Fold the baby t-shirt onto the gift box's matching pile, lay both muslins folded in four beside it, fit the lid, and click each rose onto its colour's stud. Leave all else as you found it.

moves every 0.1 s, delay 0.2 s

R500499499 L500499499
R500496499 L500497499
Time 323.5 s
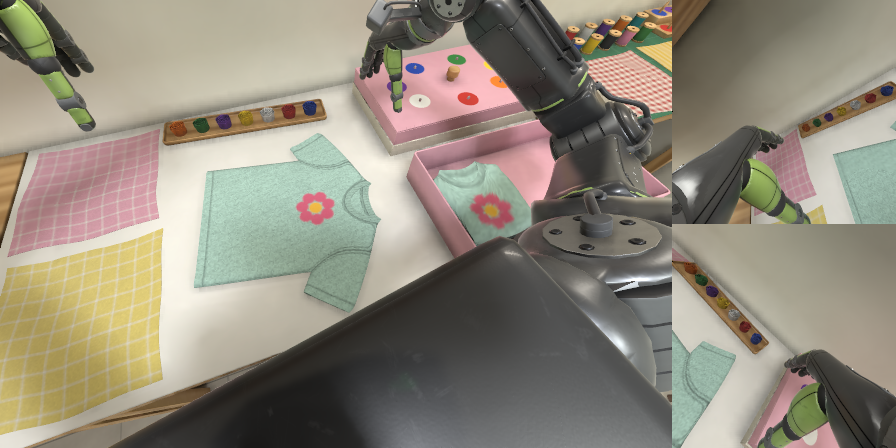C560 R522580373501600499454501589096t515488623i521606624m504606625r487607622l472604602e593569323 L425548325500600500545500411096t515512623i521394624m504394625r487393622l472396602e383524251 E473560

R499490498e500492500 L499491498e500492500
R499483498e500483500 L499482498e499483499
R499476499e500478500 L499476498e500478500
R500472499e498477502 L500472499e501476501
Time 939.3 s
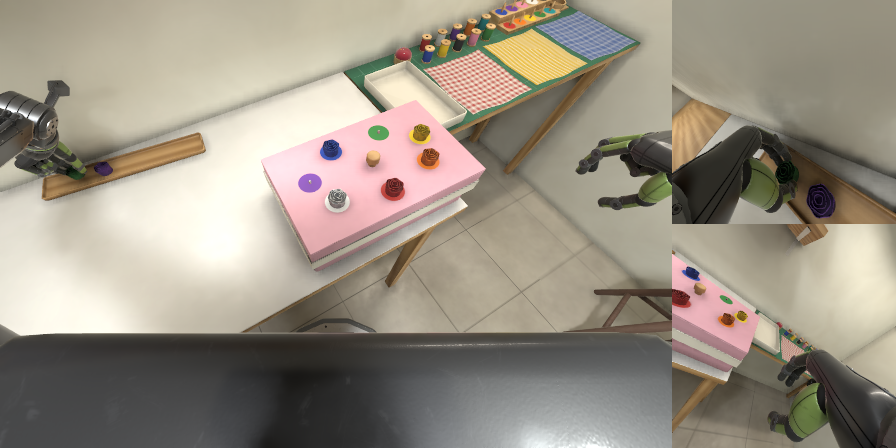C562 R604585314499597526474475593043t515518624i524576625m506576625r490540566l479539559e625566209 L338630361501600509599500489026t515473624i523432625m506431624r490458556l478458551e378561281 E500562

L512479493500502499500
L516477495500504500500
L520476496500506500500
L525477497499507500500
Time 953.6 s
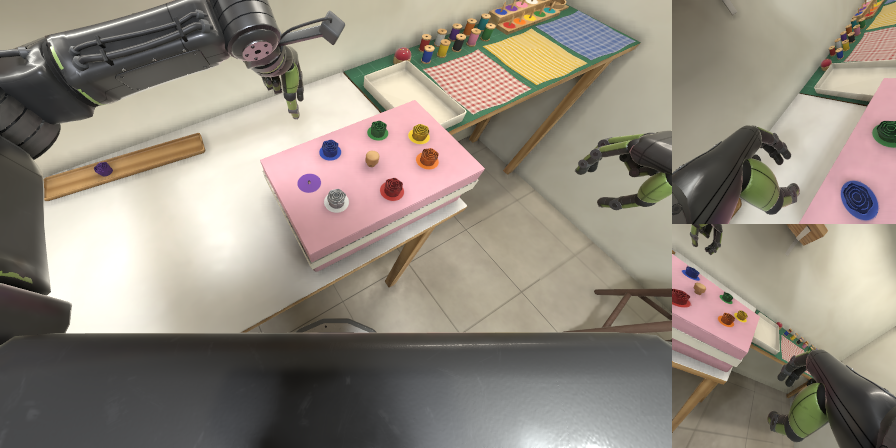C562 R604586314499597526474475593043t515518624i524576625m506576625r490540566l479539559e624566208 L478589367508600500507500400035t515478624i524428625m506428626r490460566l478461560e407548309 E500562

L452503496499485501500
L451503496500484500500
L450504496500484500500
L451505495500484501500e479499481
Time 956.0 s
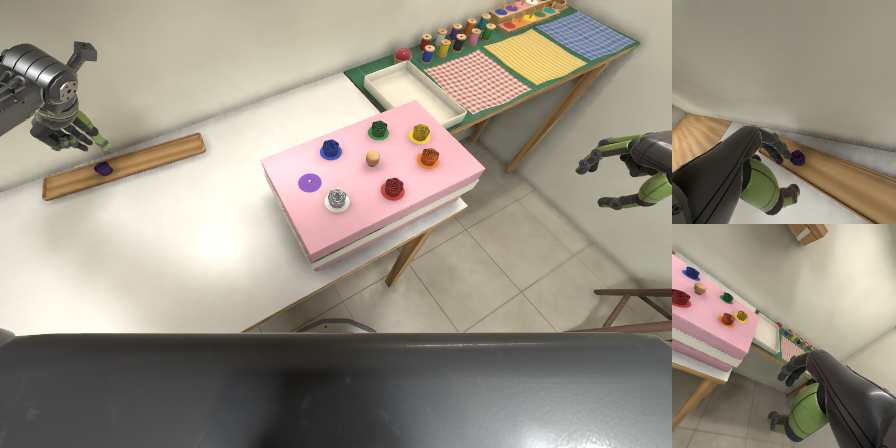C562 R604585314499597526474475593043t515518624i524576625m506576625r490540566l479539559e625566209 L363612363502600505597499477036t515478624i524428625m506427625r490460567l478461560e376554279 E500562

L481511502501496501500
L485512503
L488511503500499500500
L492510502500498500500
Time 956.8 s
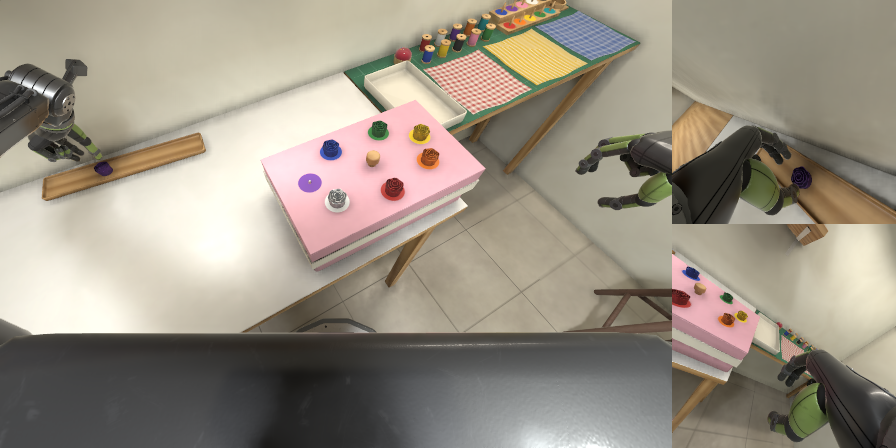C562 R604585314499597526474475593043t515518624i524576625m506576625r490540566l479539559e625566208 L349623366501600505599499489036t515478624i524428625m506427625r490460567l478461560e380559285 E500562

hold
hold
hold
L501499500
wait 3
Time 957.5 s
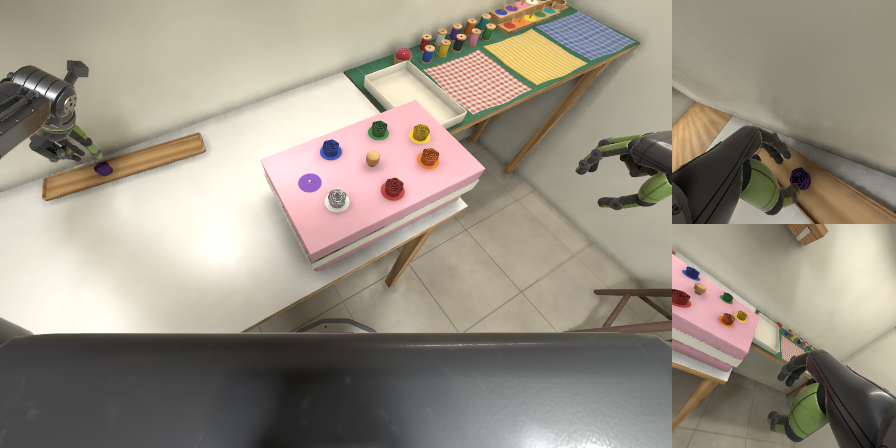C562 R604585314499597526474475593043t515518624i524576625m506576625r490540566l479539559e625566209 L349624366501600505599500489036t515478624i524428625m506427625r490460567l478461560e381559285 E500562

L501503499
L502506500
L501509500
L501511500
L501511500
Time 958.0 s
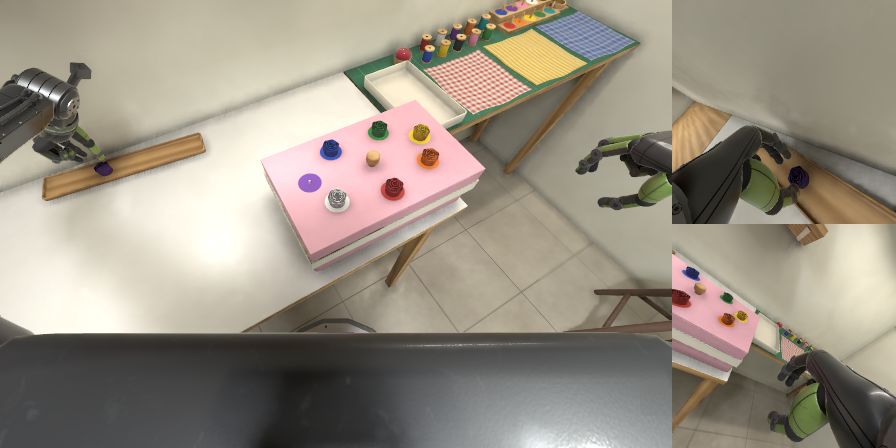C562 R604585314499597526474475593043t515518624i524576625m506576625r490540566l479539559e625566209 L350625366501600505599500489036t515478624i524428625m506427625r490460567l478461560e381560286 E500562

L501509500
L500505500
hold
hold
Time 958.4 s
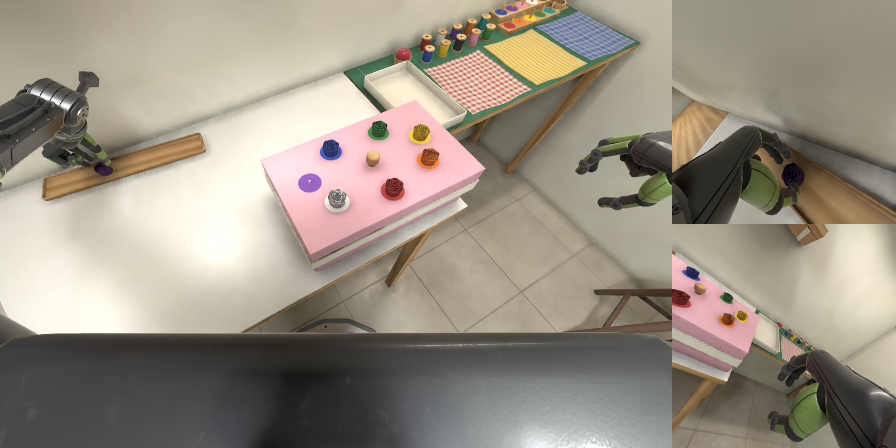C562 R604585314499597526474475593043t515518624i524576625m506576625r490540566l479539559e625566208 L350630366501600505599500489036t515478624i524428625m506427625r490460567l478461560e382562286 E500562

L500499499
hold
L500501499
L500503499
L500504500e502499503
L499504500
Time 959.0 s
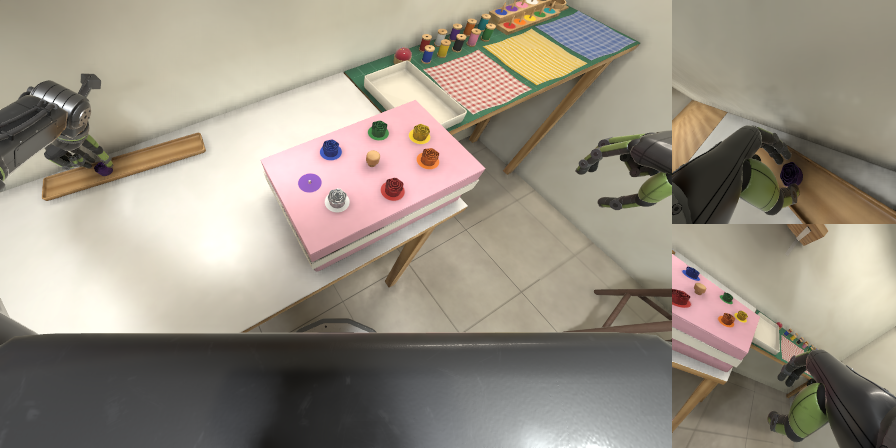C562 R604585314499597526474475593043t515518624i524576625m506576625r490540566l479539559e625566209 L350631367501600505599500489036t515478624i524428625m506427625r490460567l478461560e383562287 E500562

L500503500
L501504499
hold
hold
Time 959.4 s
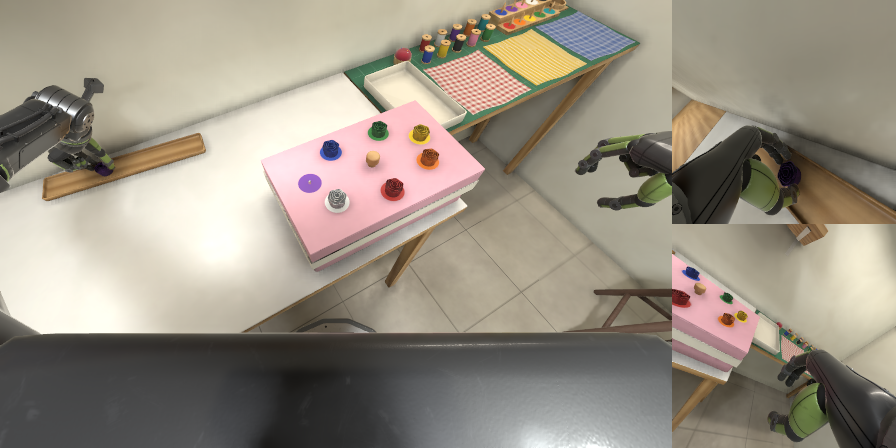C562 R604586314499597526474475593043t515518624i524576625m506576625r490540566l479539559e625566208 L350633367501600505599500489036t515478624i524428625m506427625r490460567l478461560e383563287 E500562

hold
Lt500496500i500505500m500505500
hold
Lt500496500i500505500m500505500
Lt499500500i500501500m500501500
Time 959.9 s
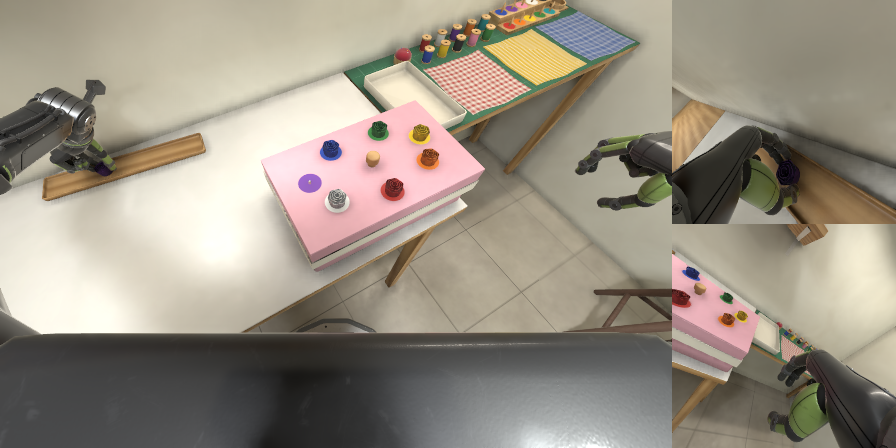C562 R604586314499597526474475593043t515518624i524576625m506576625r490540566l479539559e625566208 L350634367501600505599500489034t515478624i524429625m506428625r490460567l478461560e383563287 E500562

Lt500489498i499505499m500505498r500500498l500500498
Lt502478494i498509497m500510496r500500497l501500497
Lt503471491i498513496m500513495r500500497
Lt503473491r500500497l501499497
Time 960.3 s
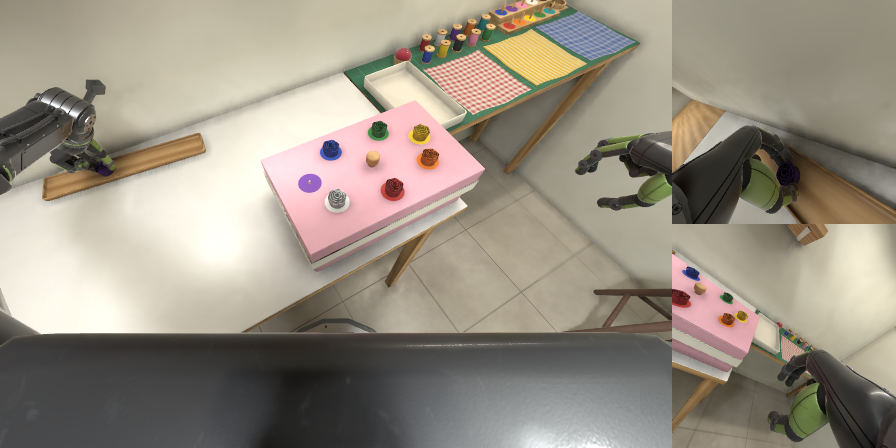C562 R604586314499597526474475593043t515518624i524576625m506576625r490540566l479539559e625566208 L350634367501600505599500489029t515476624i524433625m506431626r490460566l478461560e383563287 E500562

Lt503473491i498514496m499514495r500500497
Li498514496r500500497l500500498
Lr500500497l500500498
hold
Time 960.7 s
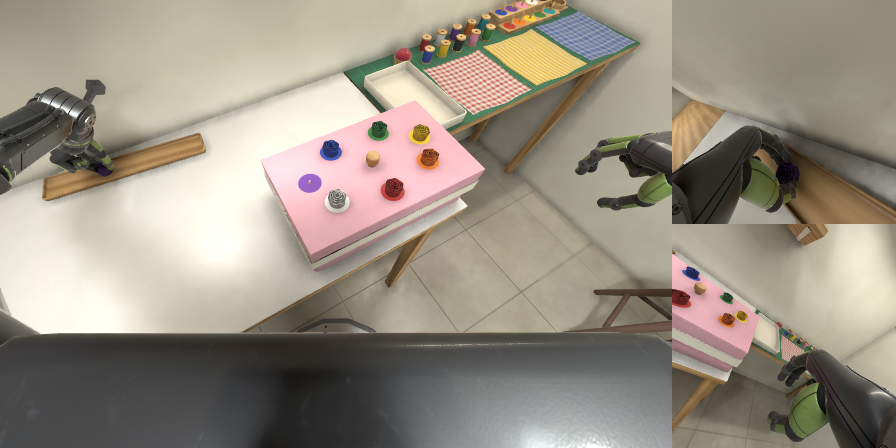C562 R604586314499597526474475593043t515518624i524576625m506576625r490540566l479539559e625566208 L350634367501600505599500489026t515474624i524433625m506432625r490460562l479460556e383563287 E500562

Lr500499497l500499498
hold
hold
Lr500499498l500499498
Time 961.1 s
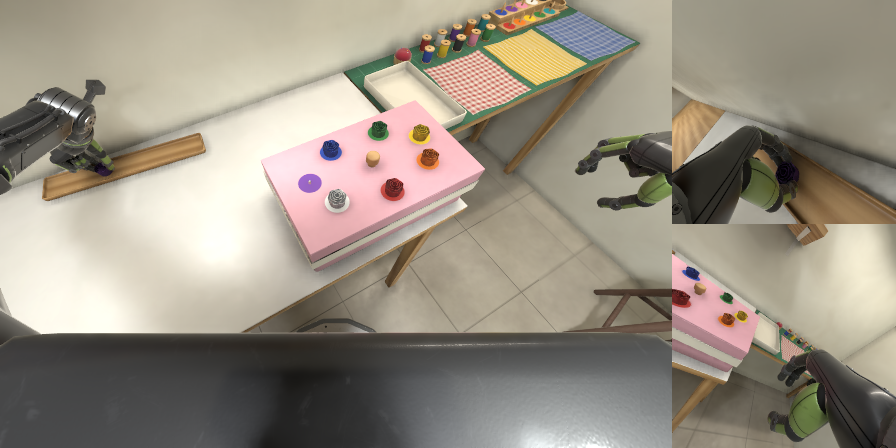C562 R604586314499597526474475593043t515518624i524576625m506576625r490540566l479539559e625566208 L350634367501600505599500489026t515474624i524434625m506432625r490460558l479459553e383563287 E500562

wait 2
L500496500r499498499
L500492499
L500489498
L501487498
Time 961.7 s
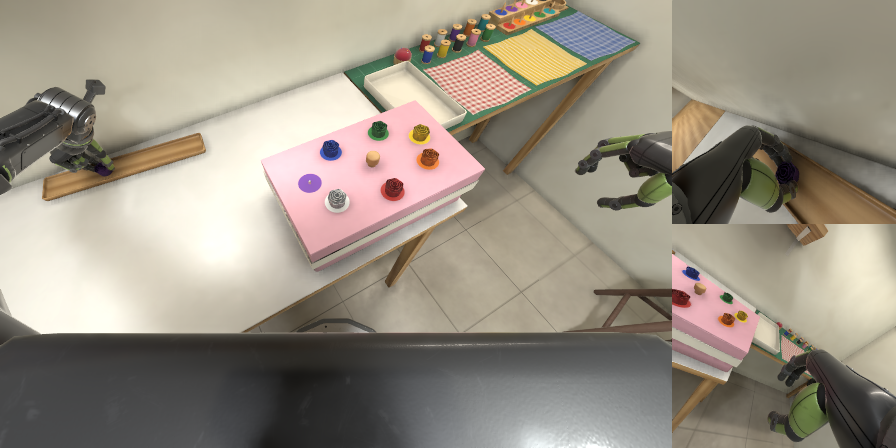C562 R604586314499597526474475593043t515518624i524576625m506576625r490540566l479539559e625566208 L350634367501600505599500489026t515474624i524434625m506432625r490458556l478458551e383563287 E500562

L504484496
L507482494
L509480493500501500500
L511478492500502500500
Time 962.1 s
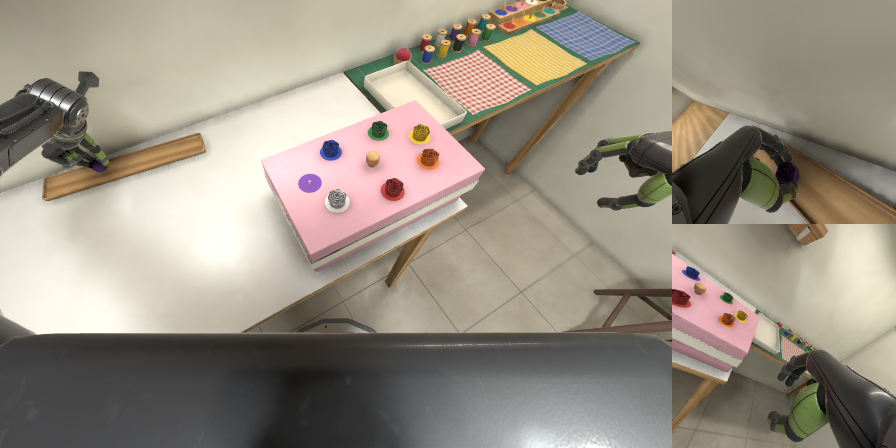C562 R604586314499597526474475593043t515518624i524576625m506576625r490540566l479539559e625566208 L350628366501600505599500489026t515474624i524434625m506432625r490457556l478458551e381560285 E500562

L514477490500505500500
L517475490500507500500
L521476490499507500500
L526476490499508499500
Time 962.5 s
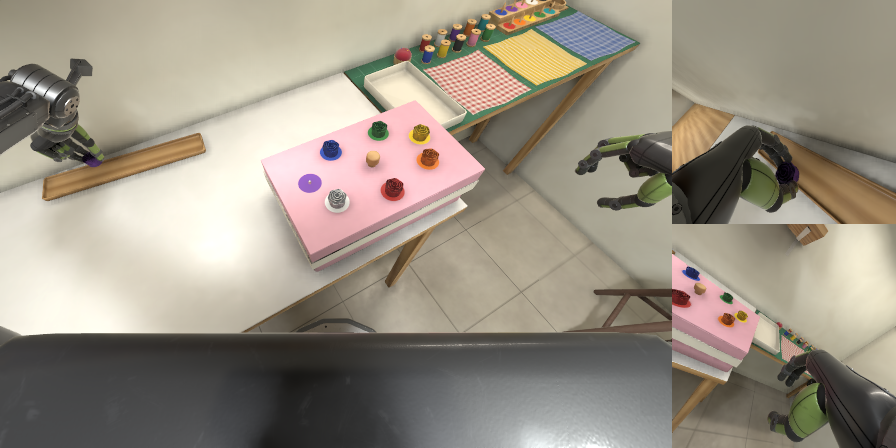C562 R604586314499597526474475593043t515518624i524576625m506576625r490540566l479539559e625566208 L354621363501600506599500486026t515474624i524434625m506432625r490457556l478458551e377556280 E500562

L529478490500512499500
L531479490500515499500e492490485
L534479491499517500500e494491488
L538479491499517500500e495493489
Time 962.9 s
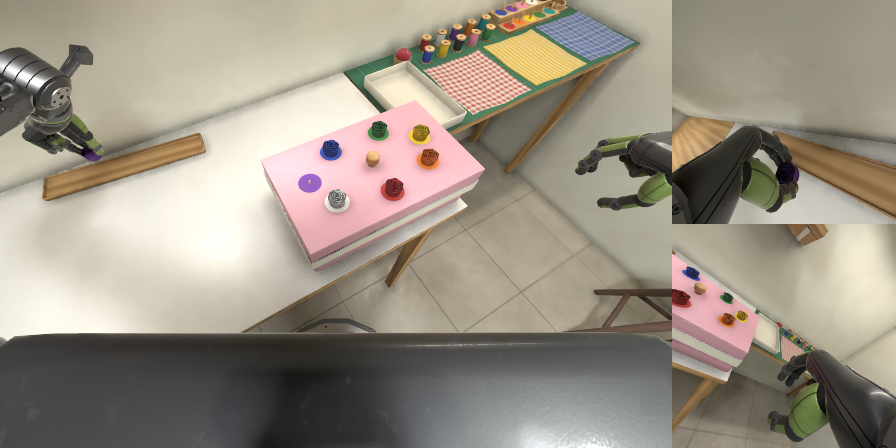C562 R604586314499597526474475593043t515518624i524576625m506576625r490540566l479539559e625566208 L366609358501600505596500472026t515474624i524434625m506432625r490457556l478458551e373553273 E500562

L541481491500517499500e496494491
L542481492500517499500
L539484493499516499500
L537486494499516499500t502473491
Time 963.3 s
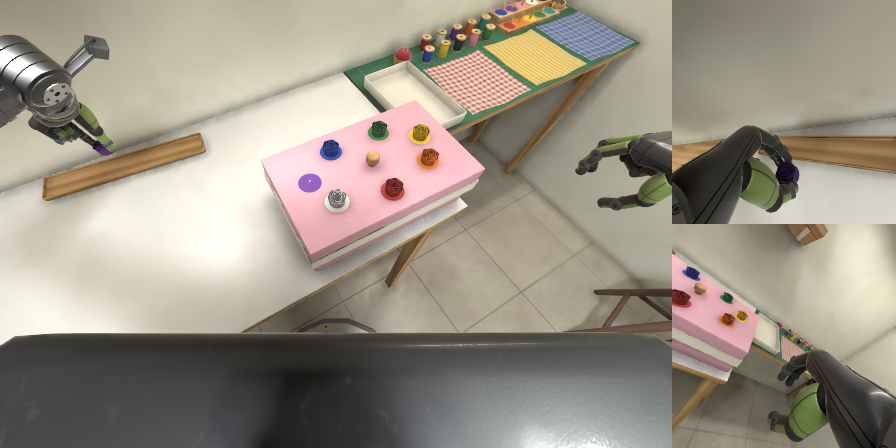C562 R604585314499597526474475593043t515518624i524576625m506576625r490540566l479539559e625566209 L382600354502600505586501449026t515474624i524434625m506432625r490457556l478458551e370549268 E500562

L536488494500516500500
L537489494500516500500
L538490494499516499500
L539490494499517499500
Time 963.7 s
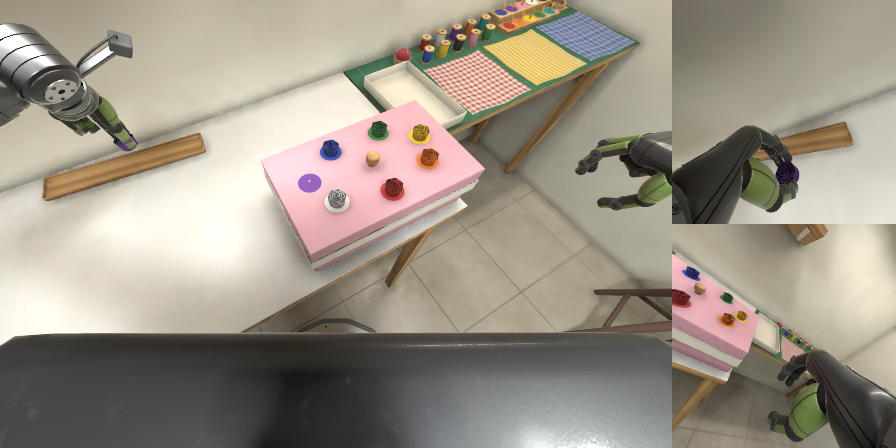C562 R604585314499597526474475593043t515518624i524576625m506576625r490540566l479539559e625566209 L398594351503600504571500429026t515474624i524434625m506432625r490457556l478458551e370548268 E500562

L540491494500517500500
L539493493500516500500e503496510
L539494493500516499500e504496510
L539495493500517499500e505497511
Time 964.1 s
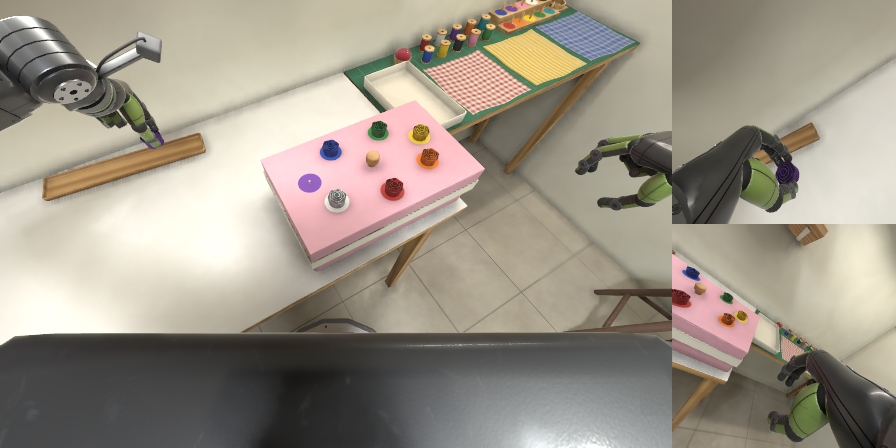C562 R604585314499597526474475593043t515518624i524576625m506576625r490540566l479539559e625566209 L415590348504600502551500414026t515474624i524434625m506432625r490457556l478458551e371548271 E500562

L539496493500517499500
L538497493499517500500
L538498493499517500500
L538498493500517499500
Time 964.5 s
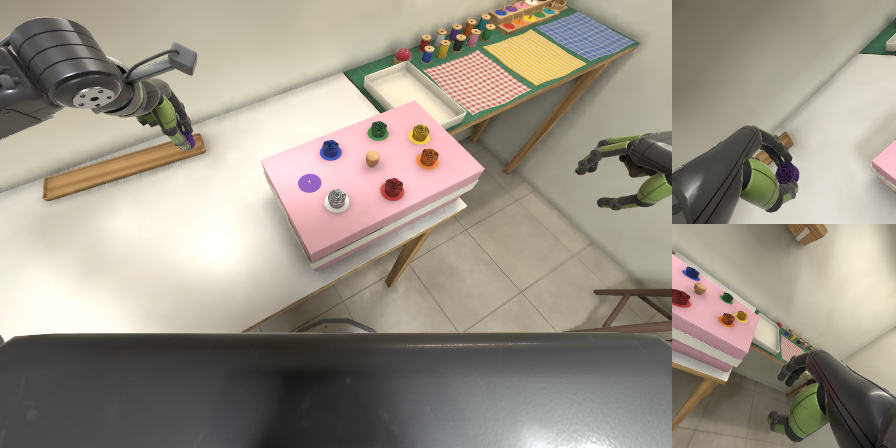C562 R604586314499597526474475593043t515518624i524576625m506576625r490540566l479539559e625566209 L432589345505600501529500404026t515474624i524434625m506432625r490457556l478458551e374547276 E500562

L536499492500516499500
L536500492500515500500
L538501492500515500500e514499521
L540501492500515499500e516498522
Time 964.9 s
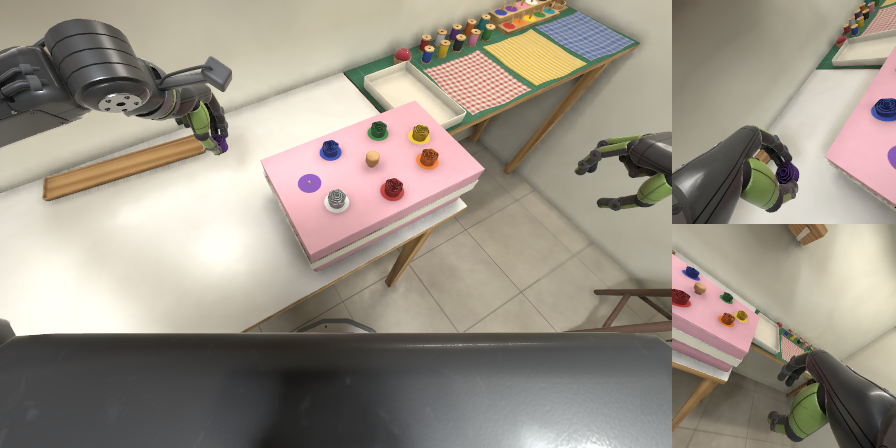C562 R604586314499597526474475593043t515518624i524576625m506576625r490540566l479539559e625566208 L448588342505600500504499400026t515474624i524434625m506432625r490457556l478458551e378547283 E500562

L540502491500515499500e517499521
L537502492500514500500
L533503493500514500500
L530504494500513499500
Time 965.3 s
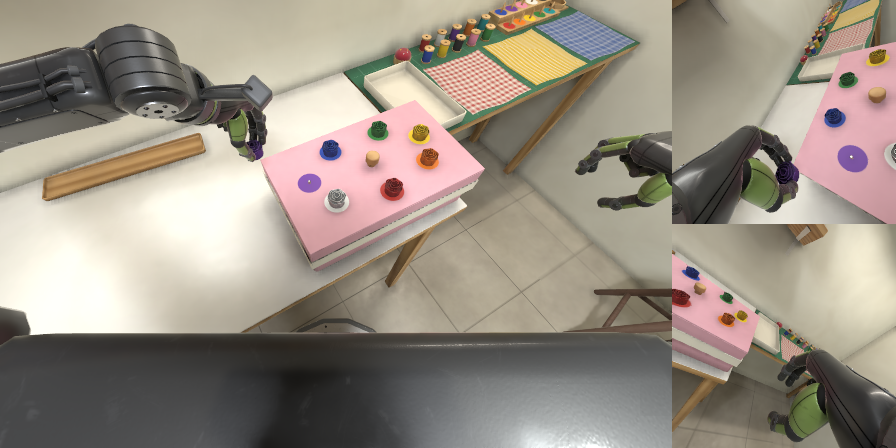C562 R604586314499597526474475593043t515518624i524576625m506576625r490540566l479539559e625566209 L465589338504600498482499402026t515474624i524434625m506432625r490457556l478458551e384547292 E500562

L526505494500512499500
L523507494500510500500
L519509495500507500500
L515510496500504499500
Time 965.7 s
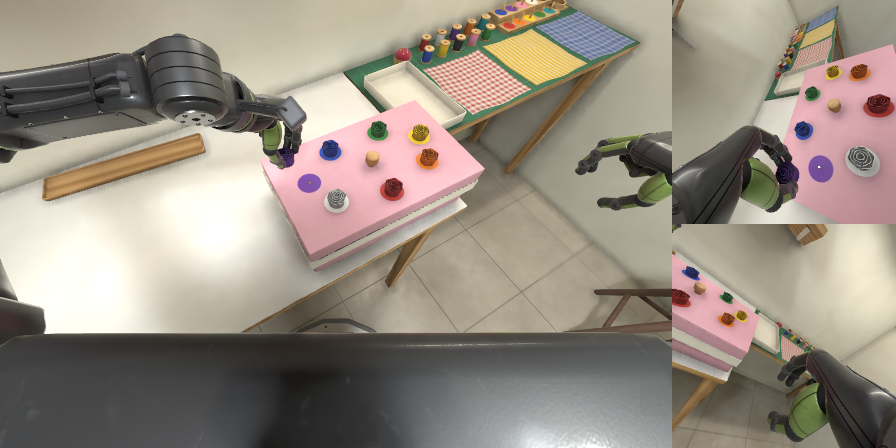C562 R604586314499597526474475593043t515518624i524576625m506576625r490540566l479539559e624566208 L479591335504600498463499407026t515474624i524434625m506432625r490457556l478458551e391548299 E500562

L510511497500503499500
L506511497500503500500
L503509498500502500500
L502506499
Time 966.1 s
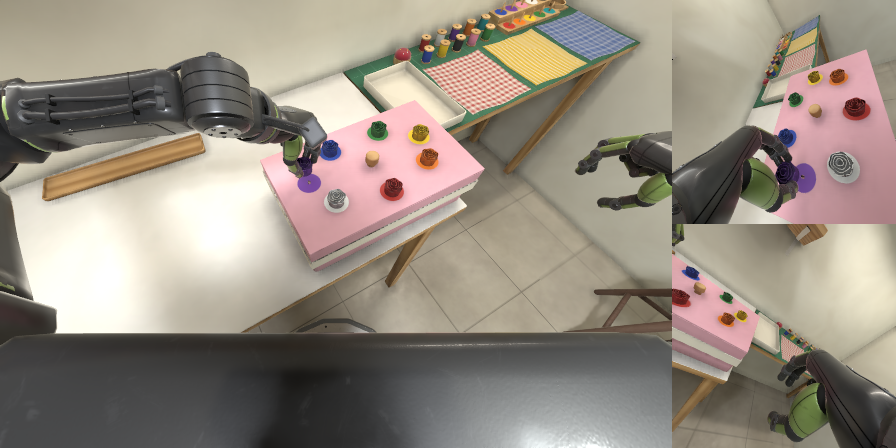C562 R604586314499597526474475593043t515518624i524576625m506576625r490540566l479539559e624566208 L486595333504600497455499410026t515474624i524434625m506432625r490457556l478458551e396551302 E500562

L500503499500501499500e501498500
Le499498499
hold
Lt501473490i499513496
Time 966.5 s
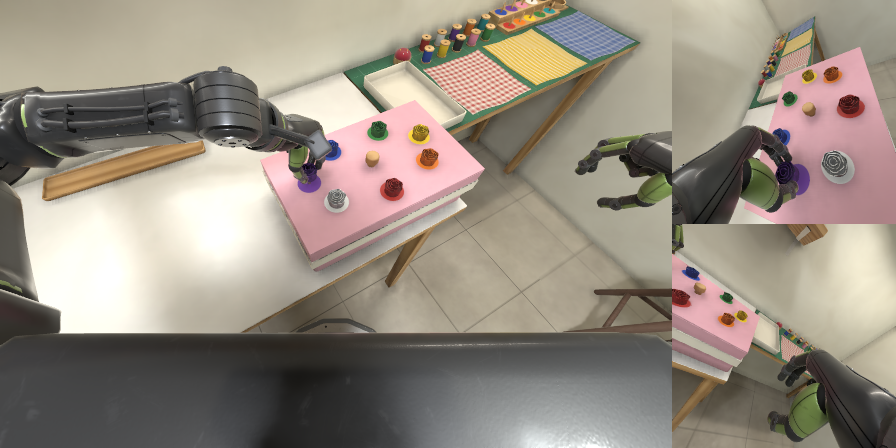C562 R604586314499597526474475593043t515518624i524576625m506576625r490540566l479539559e624566208 L488598333504600497453499412026t515474624i524434625m506432625r490457556l478458551e397552303 E500562

hold
hold
hold
L498500500
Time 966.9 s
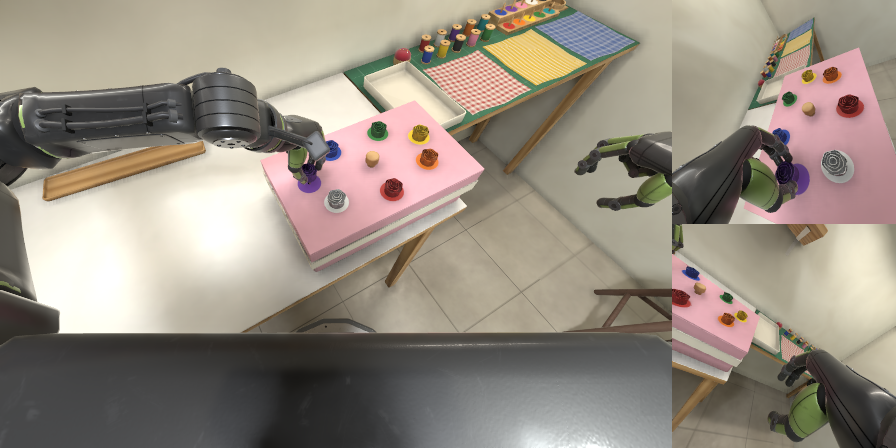C562 R604586314499597526474475593043t515518624i524576625m506576625r490540566l479539559e624566208 L488599333504600497453499412025t514473624i525435625m505431625r490457556l478458551e396553303 E500562

hold
Lt503475491i497511497m500516494
hold
hold
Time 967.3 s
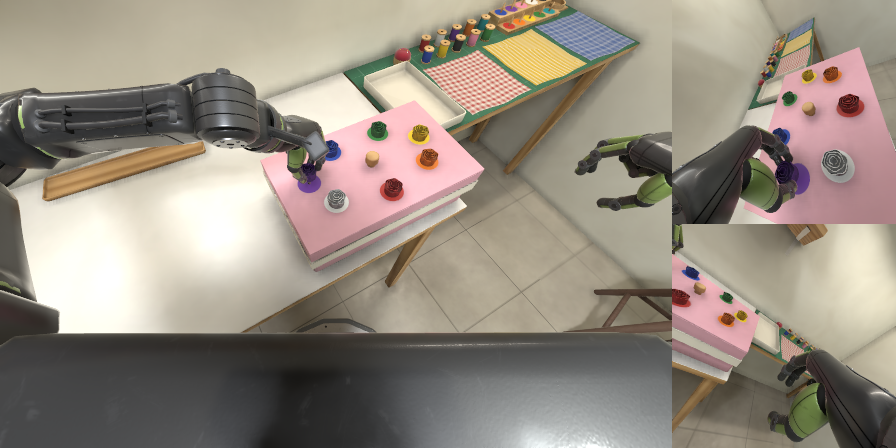C562 R604586314499597526474475593043t515518624i524576625m506576625r490540566l479539559e624566208 L487599333504600497453499412024t514472624i525435625m505431626r490457556l478458551e396553303 E500562

L499501498
L499503498
L498505498
L499505499
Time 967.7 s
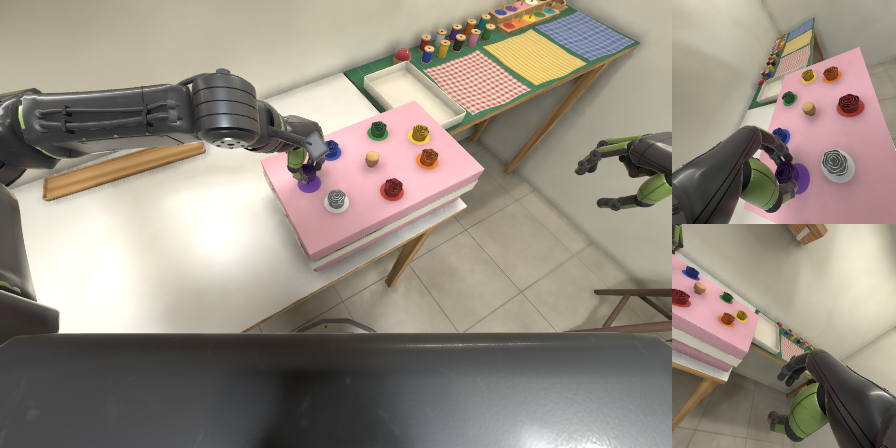C562 R604586314499597526474475593043t515518624i524576625m506576625r490540566l479539559e624566208 L487599333504600497453499412025t514473624i524434625m505431626r490457556l478458551e396553303 E500562

L499504499
L499503499
hold
hold
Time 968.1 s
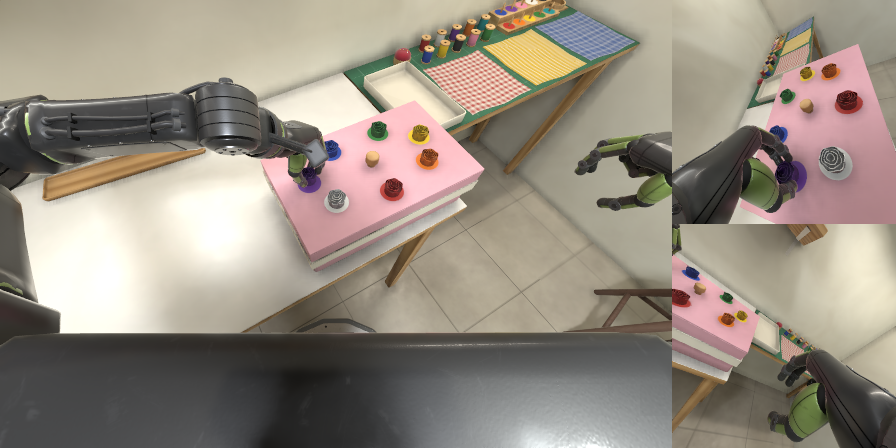C562 R604586314499597526474475593043t515518624i524576625m506576625r490540566l479539559e624566208 L487601332504600497453499412025t514473624i524434625m505431626r490457556l478458551e396554302 E500562

L499500500
Lt504475491i497513496
hold
hold
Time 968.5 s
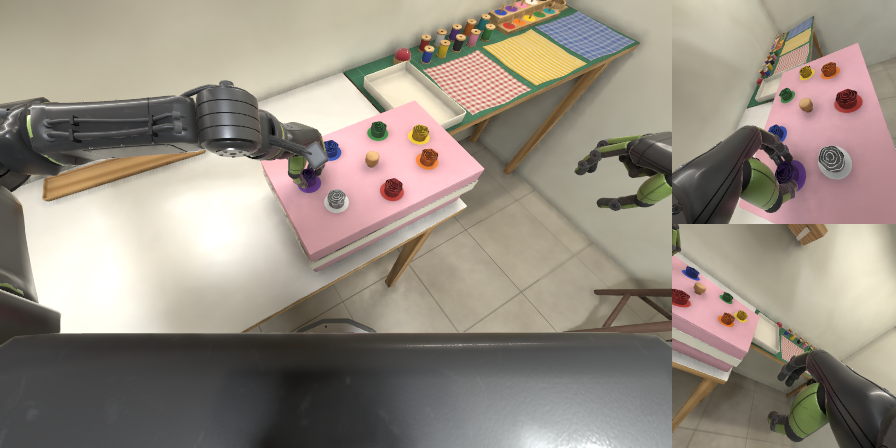C562 R604586314499597526474475593043t515518624i524576625m506576625r490540566l479539559e624566208 L487602332504600497453499412025t514473624i524434625m505431626r490457556l478458551e396555302 E500562

L500500500
L500501500t501482495i498509498m501512496
L499502500t501483495
L498503500
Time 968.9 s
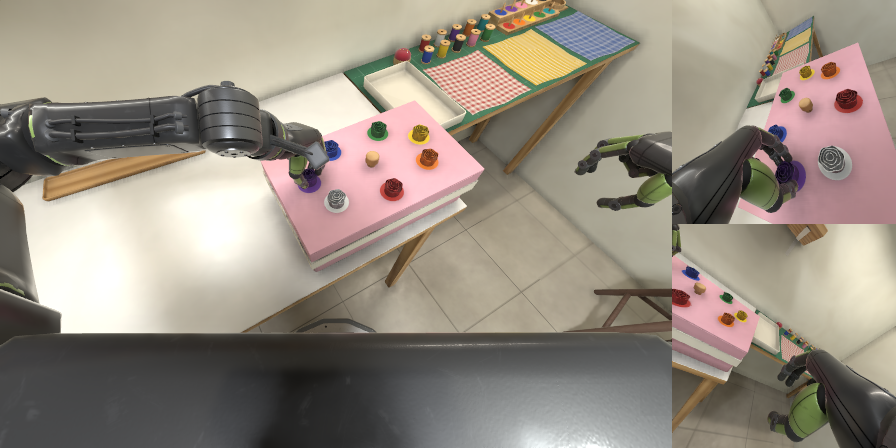C562 R604586314499597526474475593043t515518624i524576625m506576625r490540566l479539559e624566208 L487602332504600497453499412025t516473624i524434625m505431626r490457556l478458551e396555302 E500562

L498503499
L499503499
L499504499500500501500
L499499500500500500500t501480494i498510497
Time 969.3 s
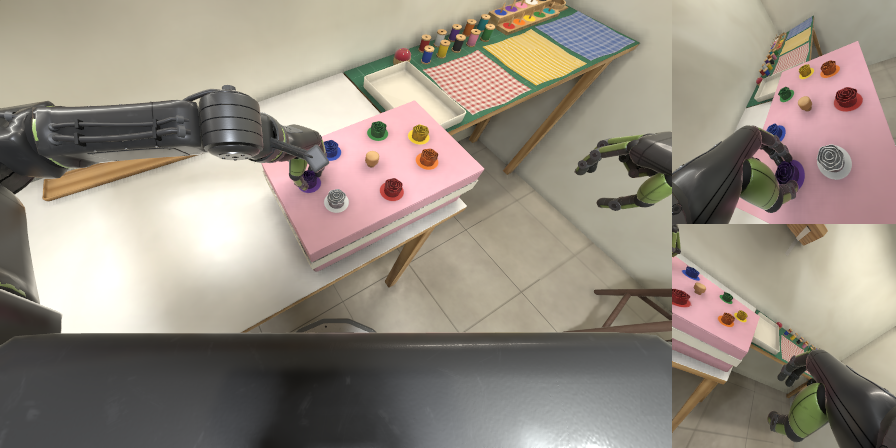C562 R604586314499597526474475593043t515518624i524576625m506576625r490540566l479539559e624566208 L487603333504600497453499412026t515473624i524434626m506431626r490457556l478458551e396556302 E500562

Lt501478493i498511496m500513495
hold
hold
hold
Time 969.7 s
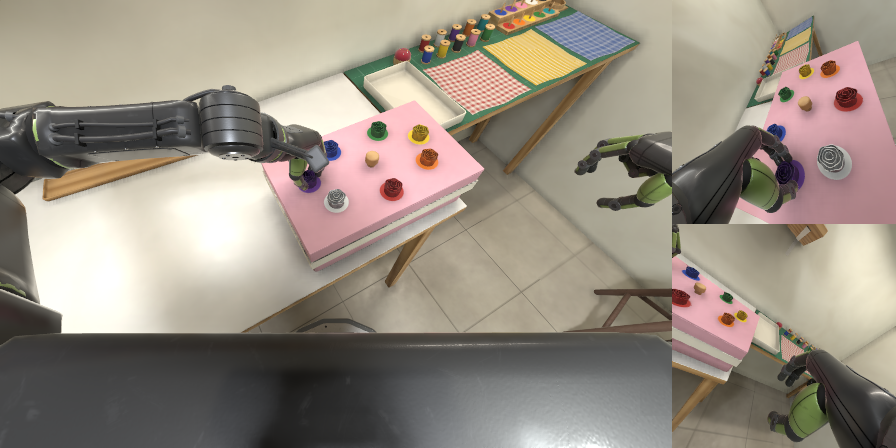C562 R604586314499597526474475593043t515518624i524576625m506576625r490540566l479539559e624566208 L487603333504600497453500412025t515473624i524434625m506431625r490457556l478458551e396556302 E500562

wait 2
L499501499t501482495i499508498m500511496
L499503499
L499504499500500501500t501481494
L499505500t502478493i498510497m501513496
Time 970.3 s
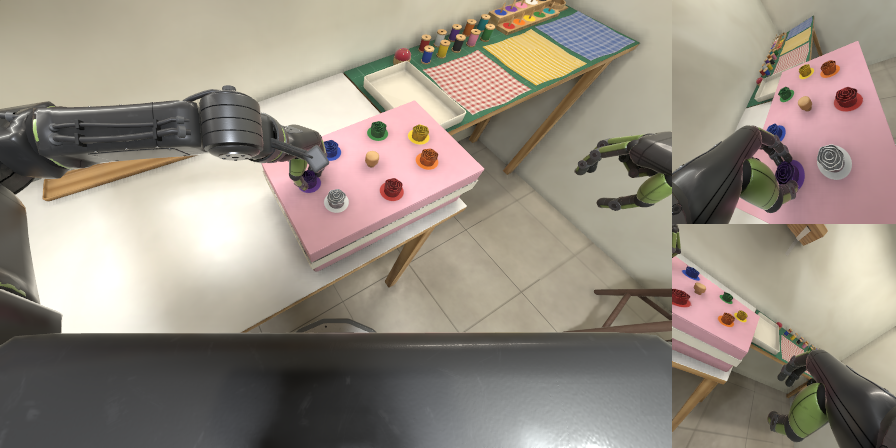C562 R604586314499597526474475593043t515518624i524576625m506576625r490540566l479539559e624566208 L487604333504600497453500412025t515474624i524435625m506432625r490457556l478458551e396556302 E500562

Lt502475492i497512496m500514495
Lt502473491m500515495
Lm500514495
L498504500
